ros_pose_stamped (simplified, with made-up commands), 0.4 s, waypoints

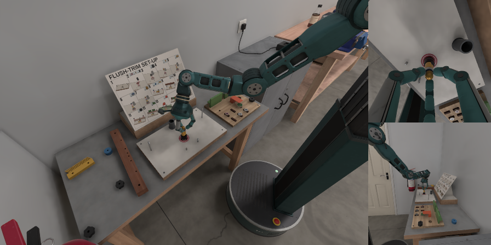R 564 158 96, 0 -1 -100, -5 -100 1, 21, tips 0 -19 152, 16 9 151, -17 10 152. Base. Camera 340 663 709, 27 -63 -72, -94 -35 -5
pose: {position: {x: 0.5640, y: 0.1578, z: 0.0964}, orientation: {x: 1.000, y: -0.023, z: 0.000, w: 0.004}}
gripper: {position: 0.0213}
thumb: {thumb_x: 0.0000, thumb_y: -0.0192, thumb_z: 0.1520}
index: {index_x: 0.0157, index_y: 0.0090, index_z: 0.1515}
middle: {middle_x: -0.0169, middle_y: 0.0098, middle_z: 0.1520}
base: {forward: 0.0000, left: 0.0000, turn_left: 0.000}

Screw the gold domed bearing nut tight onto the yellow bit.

pose: {position: {x: 0.5644, y: 0.1582, z: 0.0968}, orientation: {x: 0.949, y: 0.316, z: 0.000, w: 0.000}}
gripper: {position: 0.0097}
thumb: {thumb_x: 0.0000, thumb_y: -0.0115, thumb_z: 0.1528}
index: {index_x: 0.0112, index_y: 0.0068, index_z: 0.1524}
middle: {middle_x: -0.0108, middle_y: 0.0061, middle_z: 0.1529}
base: {forward: -0.0002, left: 0.0000, turn_left: 0.000}
